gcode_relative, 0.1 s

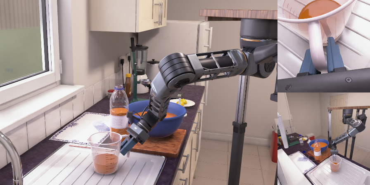R 781 -248 978, 74 -3 -67, -4 -100 0, 16. Camera 1347 880 1565, -48 -84 -25, -87 49 2

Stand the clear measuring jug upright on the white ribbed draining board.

G91 G1 X0.0 Y0.0 Z0.0 A0.0 B0.0 C0.0 S38.3
